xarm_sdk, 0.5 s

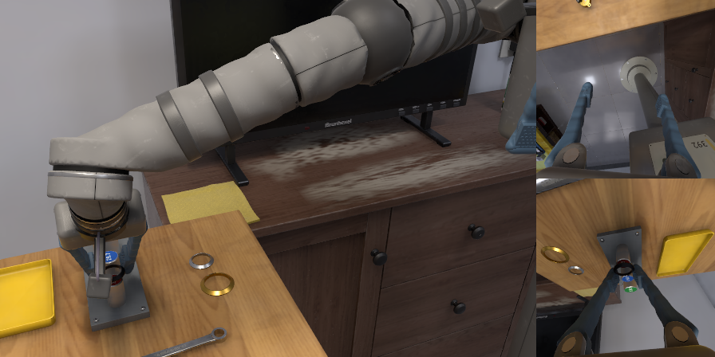R 693 -253 67, -4 -49 -87, 100 -8 0, 26. L 321 106 307, 0 0 -100, -43 -90 0, 124. Camera 747 386 561, -37 -78 -51, -90 43 0
right.set_servo_cartesian([693.3, -253.4, 66.9, -179.8, 29.2, 85.4])
right.set_gripper_position(181)
left.set_servo_cartesian([320.6, 106.3, 307.5, 179.9, 0.0, -25.3])
left.set_gripper_position(850)

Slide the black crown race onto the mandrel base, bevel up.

right.set_servo_cartesian([693.7, -253.3, 61.2, -179.9, 29.1, 85.3])
right.set_gripper_position(140)
